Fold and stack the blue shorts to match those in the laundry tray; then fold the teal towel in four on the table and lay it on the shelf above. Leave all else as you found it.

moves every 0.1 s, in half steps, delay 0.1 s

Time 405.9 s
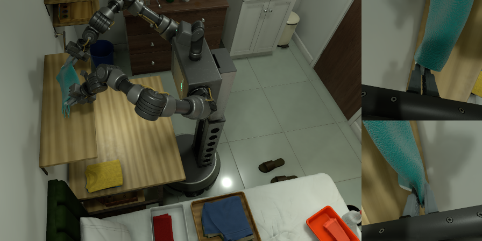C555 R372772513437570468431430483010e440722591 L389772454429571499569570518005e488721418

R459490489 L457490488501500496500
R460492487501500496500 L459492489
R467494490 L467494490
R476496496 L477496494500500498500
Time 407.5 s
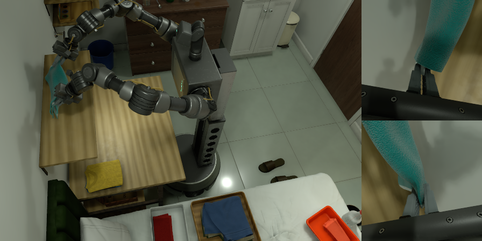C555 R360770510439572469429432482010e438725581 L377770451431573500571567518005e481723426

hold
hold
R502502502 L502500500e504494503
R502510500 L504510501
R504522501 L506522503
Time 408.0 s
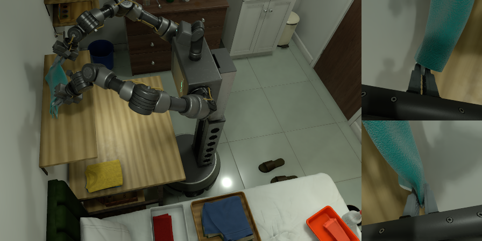C555 R360770510439572469429432482010e438725581 L377770451431573500571568518005e481723426

R510532502502500500500 L510534502500498502500
R518538503502500502500 L515540505499498504500
R528536505500500502500 L527536507499500504500
R537530511499500504500 L537528511499500504500
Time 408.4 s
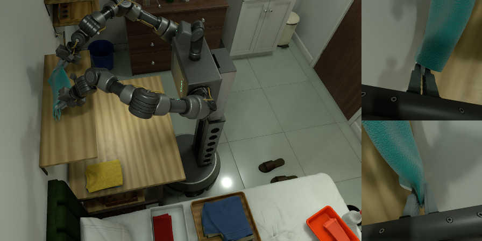C555 R362777510437572469430431482010e437727584 L379777452430571499570569519005e481725423

R542526514499500504500 L541526511499500506500
R542526514499500504500 L541526511497500506500
R539528511499500506500 L539528511497500506500e514500480
R535530508499500506500 L535530510499500508500e513500484
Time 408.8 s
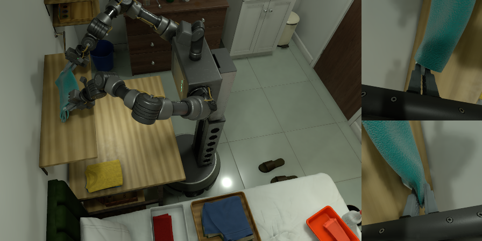C555 R371783513434568469433428483010e436728592 L388783454426568497566573517005e485726416

R533530508499500506500 L535532510498500510500
R535530510497500506500 L535530508498500510500
R537530511497500508500 L537528511496500509500
R537528511499500508500 L535528510496500511500
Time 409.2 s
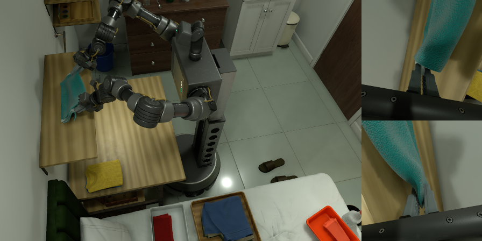C555 R377789514432565468436425484010e436729595 L394789456422563497562577516005e486727413

R535528510498500510500 L537530511496500513500
R535528510498500510500e500500502 L535530508497500514500
R535530508498500510500e498500498 L535530508496500513500
R535528508498500510500e499500494 L533528508495500515500
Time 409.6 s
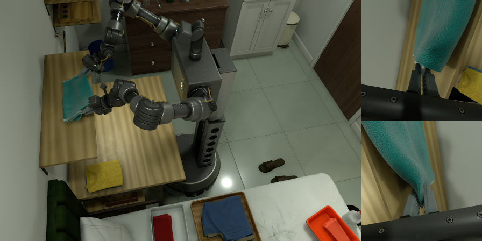C555 R384795516428561467441421485010e435730596 L402795458417556495554583515005e486728412

R535528508496500509500e498502489 L535528510495500517500
R533526510496500511500 L533528510495500517500
R531526510498500512500 L531528510495498517500
R529524509498500512500 L529526509495498517500
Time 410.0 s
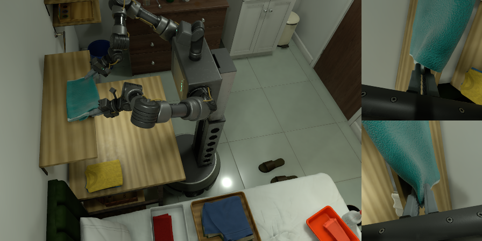C555 R392801518423554465447416486010e435730593 L409802460410544493543589511005e481730417

R521520508498500510500 L521520506495500515500
R515514505499500508500 L513512504496500511514
R508506501499500506500 L506506501497498508500
R504502501 L500502500499496506527e483488548
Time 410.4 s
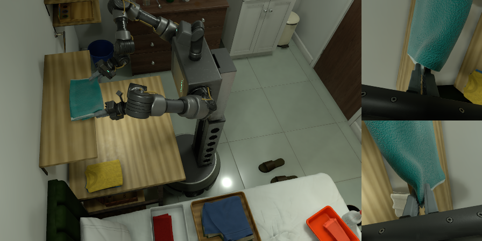C555 R396804519420549465452413487010e434731589 L413805461407536492535593509019e475729427

L498506498500492502500e484482568
R500500500 L499510496500486500509e481476596
L499510496498484500500e480478608
L499508496498482500504e485486603
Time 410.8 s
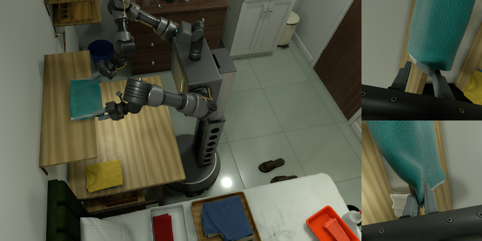C555 R396804519420549465452413487010e434731589 L412806460408535485534593512041e472726444

L501504496500486500500e493490582
L501504494500490500500
L501502496500494500500e498496534
Le498498520
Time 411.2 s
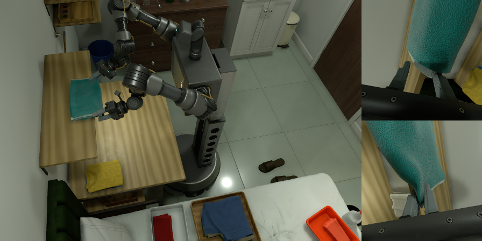C555 R396804519420549465452413488010e434731589 L412807459409535478532594514045e471724455

hold
hold
hold
L502500500500500500496
L504498501500500500491
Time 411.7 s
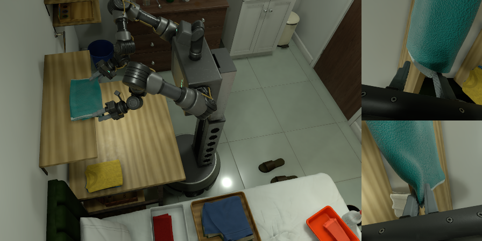C555 R396804519420549465452413487010e434731589 L412807459409535478532594514045e471724457

L506496501
L508494503500502500491
L508494503
L508494503500500500491
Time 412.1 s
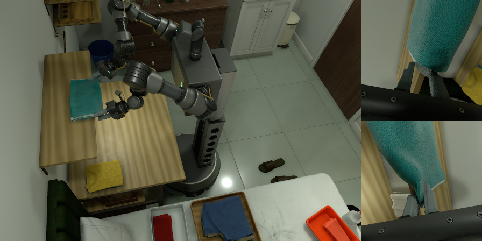C555 R396804519420549465452413487010e434731589 L413806460409535478532594514027e471723458

L508494503500500498500
L508494503502500498492
L508496501502500498500
L506500501500500498496
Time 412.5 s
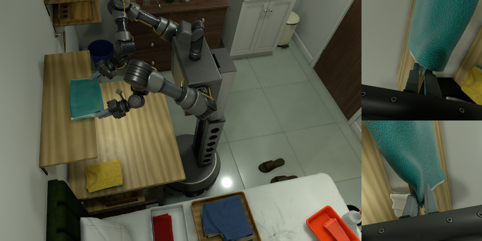C555 R396804519420549465452413487010e434731589 L415805460409536479533593515010e473721458

hold
L500502500500500500497
hold
hold
